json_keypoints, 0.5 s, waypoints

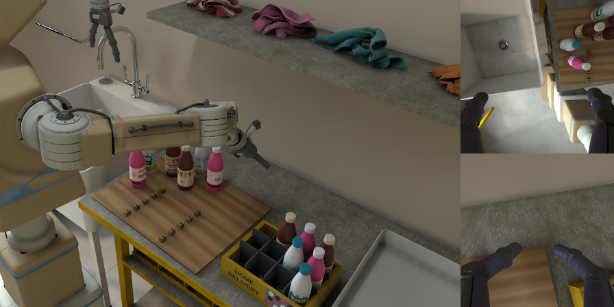R 642 -277 226, 67 -9 -74, -13 -99 0, 41, tips 0 -29 146, 0 28 147. L 454 280 454, 0 0 -100, 0 -100 0, 126, tips 0 75 146, 0 -74 147. Base. Camera -275 -959 1051, 61 54 -58, 70 -71 7
{"right": {"points": [562.4, -266.4, 314.8, 646.1, -246.8, 225.7, 638.3, -306.9, 225.8], "thumb": [0.0, -29.0, 145.9], "index": [0.0, 28.2, 146.6]}, "left": {"points": [454.0, 279.7, 574.2, 453.7, 206.8, 454.1, 453.9, 352.9, 454.3], "thumb": [0.0, 74.6, 146.0], "index": [0.0, -74.0, 146.6]}, "base": [0.0, 0.0, 0.000]}

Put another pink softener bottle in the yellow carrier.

{"right": {"points": [562.3, -269.0, 314.2, 646.1, -249.1, 225.3, 638.2, -309.9, 225.3], "thumb": [0.0, -29.6, 145.9], "index": [0.0, 29.0, 146.5]}, "left": {"points": [454.4, 277.0, 574.7, 454.2, 204.1, 454.6, 454.4, 350.2, 454.8]}, "base": [-5.2, 41.2, -0.002]}
